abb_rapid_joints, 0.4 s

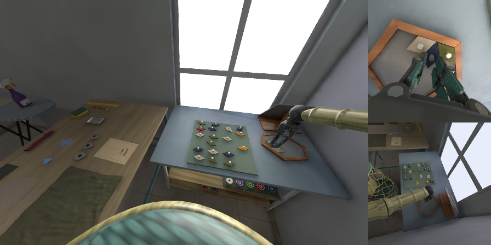R joints 111 35 44 85 113 61 -113, 852 -273 45, 0 0 -100, 51 86 0, 23. Torso joints 614. Camera 125 37 669, 67 33 -67, 45 -89 0
MoveAbsJ [111.5,35.0,44.3,84.8,113.4,60.6,-112.7], vmax, fine, tool0;
g_MoveTo 23.0;
Set_torso [613.9];

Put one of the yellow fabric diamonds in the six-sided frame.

MoveAbsJ [114.0,33.4,44.8,85.5,115.3,62.3,-107.4], vmax, fine, tool0;
